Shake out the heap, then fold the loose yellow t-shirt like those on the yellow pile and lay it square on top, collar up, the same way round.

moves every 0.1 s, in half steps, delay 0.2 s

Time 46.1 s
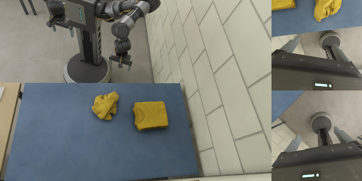C561 R419739468500600500403500525110e357658478 L514748418500600500403500525110e544659472

hold
B501500503
B502500512
L500500500 B503500525
L503500501 B505500538
B507500548
L504500502 B509500557
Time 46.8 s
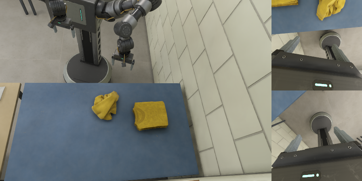C561 R421739467500600500402500521110e359658475 L518748421500600500402500521110e546659475

B510501565
L501500502 B510501571
R501500502 B511501575
B511501577
B511501577
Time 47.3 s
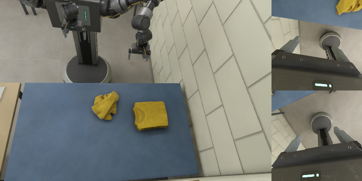C561 R441739462500600500400500497110e376658457 L546748442500600500400500496110e559659498

B511501575
B511501570
B510501564
B508501556
B506500546
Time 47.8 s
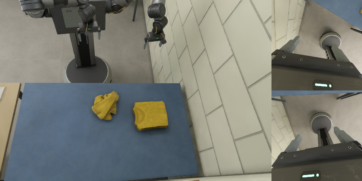C561 R461739462500600500404500471110e403658439 L568748469500600500404500471110e567660531

L497498499 B505500535
B504500524
L498500497 B502500511
R498500497 L498500494 B505500497
B516500480
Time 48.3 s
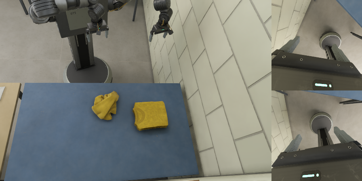C561 R474739465500600500410500456110e420658433 L579748490500600500410500456110e567659549

B530499463
R501502487 L501504487 B542498448
R500504486 B551497438
L498502489 B555497434
L497498495 B554497436
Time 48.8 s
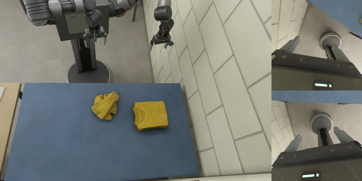C561 R471739448500600500406500467110e415658424 L578748459500600499406500467110e572659526

B551497439
B542498449
L499498506 B531499463
B517499480
R502496511 L502496513
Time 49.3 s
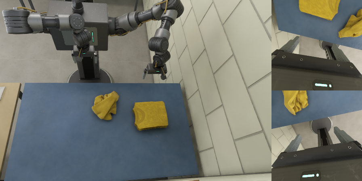C561 R460740415500600500401500489110e400658404 L567748402500600500401500489110e576659467

L503496515
hold
hold
hold
hold
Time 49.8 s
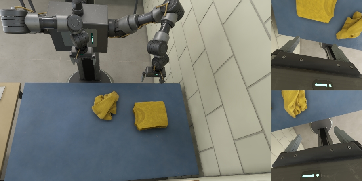C561 R459739414500600500400500491110e397658401 L566748399500600500400500491110e576659458

hold
hold
hold
hold
hold
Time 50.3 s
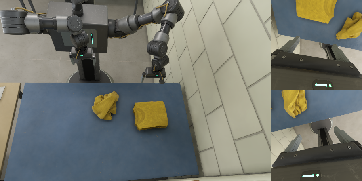C561 R459739413500600500400500491110e397658401 L565748398500600500400500491110e576659458

L460516501500510500500e511516488
L423532504500520500497e510518472
L406542504500524500500
L407542503500524500495e489508452
L410544503500526500500e491516448
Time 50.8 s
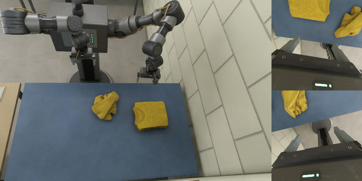C561 R459739413500600500400500491110e397658401 L556752399500600500400500499107e577662456

L415544503500526500500e494524441
L422544503499526503500e492526438
L429544502499524503497e490530436
L435546504501524502500e483526436
L441546502500524500500e480528436
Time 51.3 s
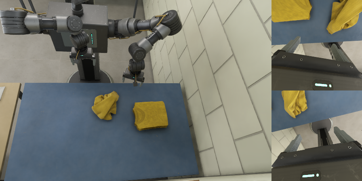C561 R459739413500600500400500491110e397658401 L535763399500600500402500521102e574665441

L448544502500526500500e477524441
L453546503500526500497
L459546504501522502500
L462546504499518503500
L466546504498516501500e479532451
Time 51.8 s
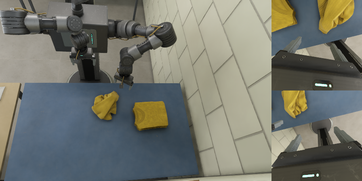C561 R459739413500600500400500491110e397658401 L522774400501600500408501540099e568672425

L468548503500518500497e486550447
L473548499500518500500e498568451
L476550500500516500500e502576453
L482550502500516500500e505576461
L488546503500516500500e503564469
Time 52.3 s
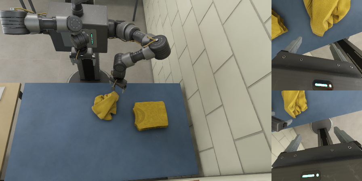C561 R459739413500600500400500491110e397658401 L513787401500600500417500556096e563682412

L494528502498510501500e504538485
hold
hold
hold
hold
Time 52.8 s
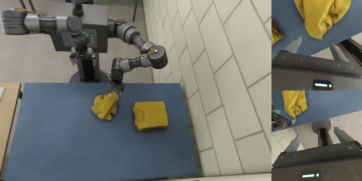C561 R459739413500600500400500491110e397658401 L511795401500600500422500563096e563695406

hold
L502500499
L506498498
L513496498499498498500
L519492496498496497500
L528490495498494494500e507480514
L534488494498492494500e508474519
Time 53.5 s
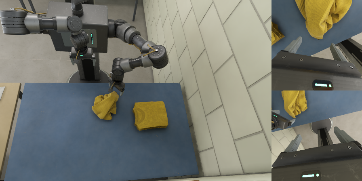C561 R459739413500600500400500491110e397658401 L512795401500600499422500562096e564695407

L542484493495492493500e515472526
L547482494494490492500e519472528
L554480497494488492500e518470534
L558476497494486492500e522468539
L564474498494486492500e523466545
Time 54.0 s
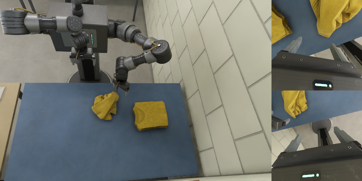C561 R459739413500600500400500491110e397658401 L521791399506600497418507557096e567689412

L568472500494484492500e524466549
L571470505494482492500e526466555
L573468511493480493500e527468561
L573468515493480493500e528470566
L573470518494478495500e530474569
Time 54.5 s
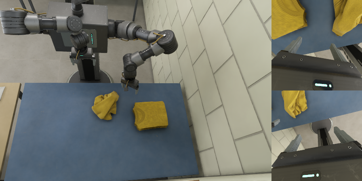C561 R459739413500600500400500491110e397658401 L537785399513599493412515545096e574681424

L572472524495476496500e531478573
L570474527493476497500e531482578
L567478534493476500500e530488583
L562482538492476503500e530494586
L554486540493476505500e530502586
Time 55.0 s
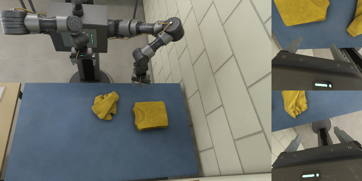C561 R459739413500600500400500491110e397658401 L556777404518598490405520526096e582675443

L545494542495476506500e530512583
L537502543494476509500e530522583
L529508543493478512500e529530582
L518514541494480516500e527538578
L508520536495484518500e527546571
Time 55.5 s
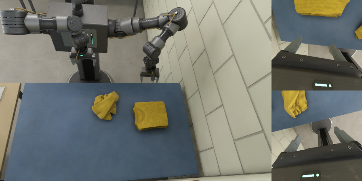C561 R459739413500600500400500491110e397658401 L568775413516598488402516506096e591677465

L497526531496486519500e526554562
L486532526495488521500e524562556
L475534520496490522500e524566549
L466536514495494525500e519574535
L457536505497498524500e521576524
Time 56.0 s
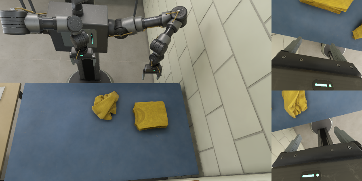C561 R459739413500600500400500491110e397658401 L571780422501599484401499489096e598689483

L447536497495502525500e517580510
L439534493497504524500e516578499
L433528487497508524500e514572493
L431524484496512522500e508570480
L427520482495516521500e509568470
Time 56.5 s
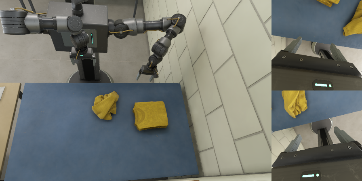C561 R459739413500600500400500491110e397658401 L561789424482596481403479488096e603709488

L425514479496518519500e505560458
L424510477497520517500e503550447
L428506479499522513500e502542443
Re501500497 L432500481497524509500e499530438
L435498484497524507500e496520435
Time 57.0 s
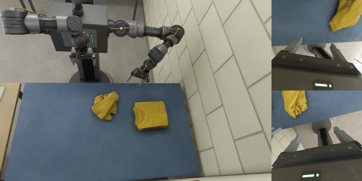C561 R459739413500600500400500491110e397658401 L541794419460590482408460502096e605725480

L441496485498526504500e494510431
L448494487498526501500e491500431
L454492490499526498500e489488435
L463490492499524496500e487478431
Re502500496 L471490493498524494500e486470437
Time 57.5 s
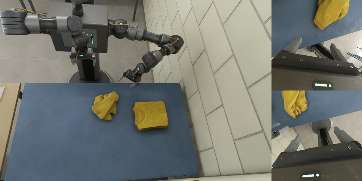C561 R459739413500600500400500491110e397658401 L526794415453588489413456521096e603730463

L479490495498524489500e485464440
L487490495498522487500e482460442
L495488496498520487500e479454451
L501488497498518487500e480448460
L508488497499516484500e478444461
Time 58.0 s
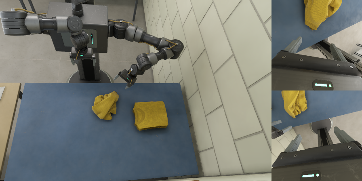C561 R459740413500600500400500491110e397658401 L518792413458591499417462541096e599722447

L514488495499514481500e477444463
L518486495499512481500e477442470
L519486496498512482500e478444479
L522486497498510482500e479444483
L525486497498508482500e479446487
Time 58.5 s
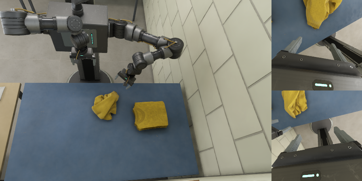C561 R459739413500600500400500491110e397658401 L521789412471596502419475553096e594708437

L527484496499506484500e477444491
L527484496499504484500e479450495
L527484496499502484500e482456495
L527484496500502486500e484460499
L525484497499502488500e484462501
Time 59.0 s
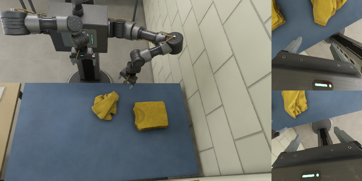C561 R459739413500600500400500491110e397658401 L527785411486599502420487559096e588694435

L522486497498502489500e485466503
L519488499498502489500e487472502
L514490500499500491500e488478501
L512492499500500493500e491482501
L509494499e494486502
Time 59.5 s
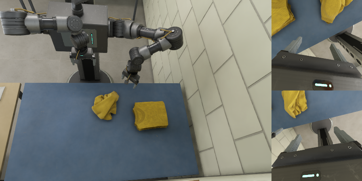C561 R459739413500600500400500491110e397658401 L533781411496600500420497560096e585686435

L506496501501500497500
hold
hold
hold
L472510483500500500497e483512461
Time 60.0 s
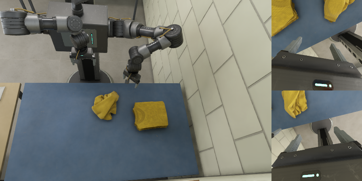C561 R459739413500600500400500491110e397658401 L535780411500600500420500560096e583682436

L441522467e463524424
L425532461e446526406
L427534465e441518417
L438532470
L450534476498500501497
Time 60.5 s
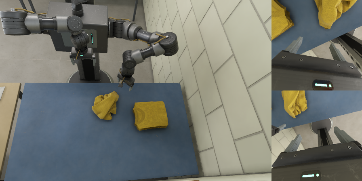C561 R459739412500600500400500491110e397658401 L524785405501600501420500560093e576686423

L460534481
L471538486
L482538488
L490540492
L493542497
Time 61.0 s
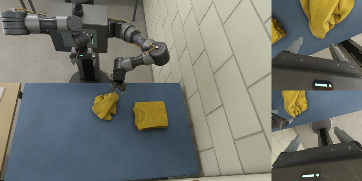C561 R459739413500600500400500491110e397658401 L513794400500600500420500560090e564691409

L494544499
L495544496
L495546496
L497548499e503556486
L500546500e506558491
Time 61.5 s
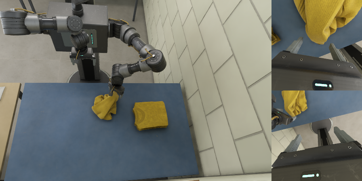C561 R459739413500600500400500491110e397658401 L511805398500600500420500560090e562700403

L500530500e504536495
hold
hold
L498500501500500500485
hold
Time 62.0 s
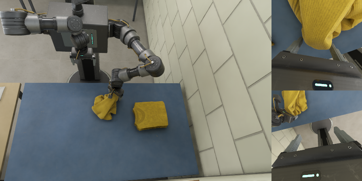C561 R459739413500600500400500491110e397658401 L511813398500600500420500560090e562710401

hold
hold
L500498500500500500485
hold
hold
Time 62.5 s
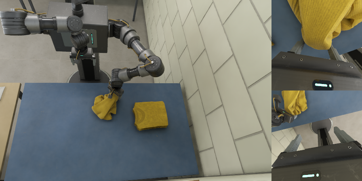C561 R459739413500600500400500491110e397658401 L511813398500600500420500560068e562710401

hold
L501500502500500500490
L501500502500500500490
L500500500500500500494
hold
hold
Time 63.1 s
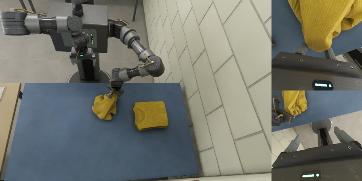C561 R459739413500600500400500491110e397658401 L511812398500600500420500560050e562710401

hold
L498500501500500500490
L498500501500500500490
L500500500500500500495
hold
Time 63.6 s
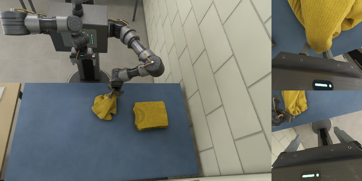C561 R459739413500600500400500491110e397658401 L511812398500600500420500560034e562710401

hold
hold
L500500500500500500490
L500500500500500500490
L498500501500500500495
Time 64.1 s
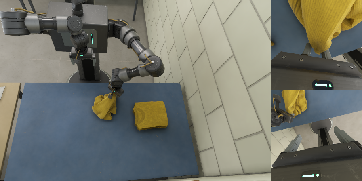C561 R459739413500600500400500491110e397658401 L511813398500600500420500560022e562710401

hold
hold
hold
L500500500500500500493
L500500500500500500493
hold
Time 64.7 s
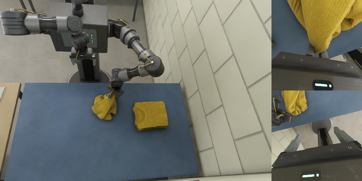C561 R459739413500600500400500491110e397658401 L511813398500600500420500560014e562710401

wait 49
R500498500 L500496500
R500490500e499488503 L500490500e499490498
R500480500e499476503 L500480500e499480498
R498470501e500466500 L500470500e499470498
R498462501e502460499 L501460502e499462498
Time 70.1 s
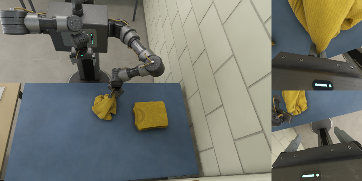C561 R459738412500600500400500491110e397657401 L511811398500600500420500560006e562709401

R500452500e500454500 L501452502e500452500
R500444500e498450504 L500444500e501446502
R500444500e498450504 L500446500e498448501
R501448502e499452503 L500448500e500450500
R499454503e500454500 L498452501e499454498
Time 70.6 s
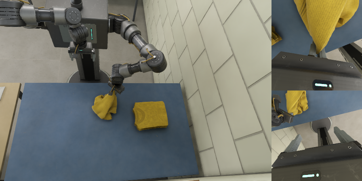C561 R459726412500600500400500491110e397647402 L511799398500600500420500560006e562699401

R498456501e500454500 L500454500e499456498
R500454500e500454500 L500454500e499454498
R500454500e500456500 L500454500e500454500
R500456500e500456500 L500454500e499456498
R500456500e500456500 L500456500e499456498
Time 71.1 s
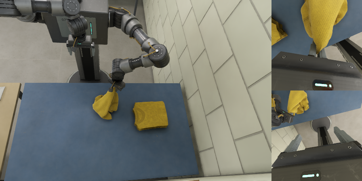C561 R459714413500600500400500491110e397634402 L511787398500600500420500560006e562686401

R500454500e500454500 L500454500e500456500
R500452500e500454500 L500452500e500454500
R498454501e500454500 L500452500e500454500
R498456501e500454500 L498454501e499456498
R498454501e500454500 L498454501e499456498
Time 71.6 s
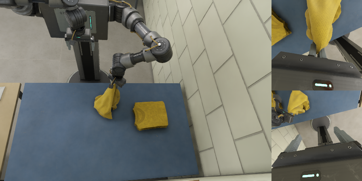C561 R459702413500600500400500491110e397623402 L511776398500600500420500560006e562675402

R500452500e500454500 L500454500e499454498
R500454500e500456500 L500456500e499454498
R500456500e500456500 L500456500e499456498
R500458500e500456500 L500456500e500458500
R500460500e502458499 L500458500e500460500
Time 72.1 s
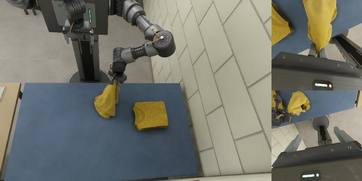C561 R459692413500600500400500491110e397611402 L511765398500600500420500560006e562663401

R498466501e502462496 L500464500e499464498
R500474500e503468493 L500474500e498472497
R500484500 L500484500
hold
hold
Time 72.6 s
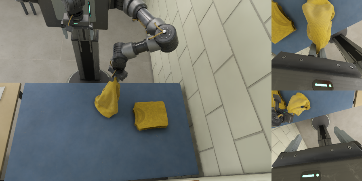C561 R459682413500600500400500491110e397601401 L511756398500600500420500560006e562653401

hold
hold
hold
hold
hold
hold
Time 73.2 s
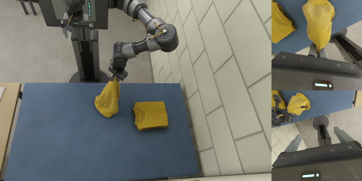C561 R459682413500600500400500491110e397600401 L511755398500600500420500560006e562653401

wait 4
R489504495500524500500 L499482491500502500500
R476510490500548500500 L498464482498506501500
R468514485500562500500 L496454476498506501500
R467514487500562500500 L496454476498506501500
R468516485500562500500 L496456476498506501500
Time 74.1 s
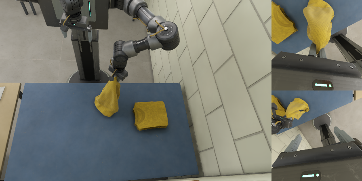C561 R457683412500600500400500506110e395601400 L511752397499600500421500561006e562650402

R469516487500562500500e473510485 L497456478498508501500
R469516487500562500500e470496499 L497456478498508501500
R469516487500562500500e470494501 L498456479498506501500
R468518488500562500500 L496458481498506501500
R468518488500562500500 L495458479498506501500
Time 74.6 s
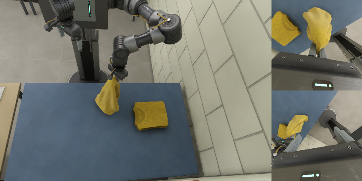C561 R448687408500600500422500562110e388604396 L510739390498600498425500567006e563642404

R467520487500562500500 L495460479498506501500
R465520485500562500500 L497460478498506501500
R465522488500560500500 L498460479498506501500
R465522488500562500500 L498458482498508501500e499470513
R463524489500562500500 L496460483498508501500e495470511
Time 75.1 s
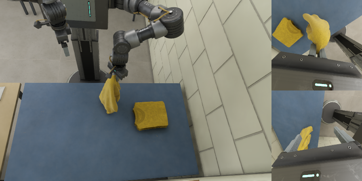C561 R440692404500600500465500594110e381607393 L509729385497600497429500570006e563635407

R460526488500562500500 L496462483498506501500e498474511
R460528488500560500500 L498464482498506501500e497478509
R460528488500560500500 L498464482498506501500
R462528487500562500500e468516493 L496464483498506501500
R462530487500562500500e469516494 L497464485497506502500
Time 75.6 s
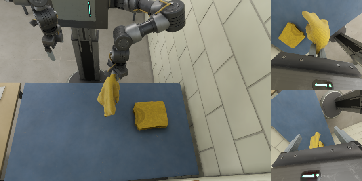C561 R430699402501600500519500598110e372613389 L508720380496600496433500575006e562628410

R463530489500562500500 L497464488497508502500
R464530490500562500500 L495464486498508501500
R467530491500562500500 L495466486498506501500
R469530490501562502500 L495468486498506501500
R473530492504560502500 L497468488499506503500
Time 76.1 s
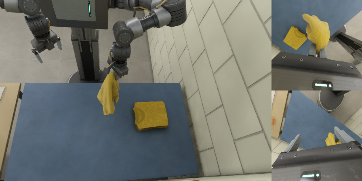C561 R421707399501600500567500574110e364618387 L507711377494600495438500578006e561624412

R474530494506560501500 L498468489499506503500
R473532496507562500500e467528494 L498468489
R473532496509562499500e464528498 L497468488498504501500
R473532496509560499500 L495468489498506501500
R475532495509560499500 L495470489498506501500
